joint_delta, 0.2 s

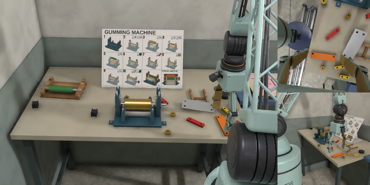R joints 96 30 142 -1 9 -101, -22 -469 871, 0 0 -100, 11 -99 -1, 146. Torso joints 98. Base. Camera 319 509 1627, 1 -84 -55, -100 -2 1

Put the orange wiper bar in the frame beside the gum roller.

R500508501498491502500 B500500500
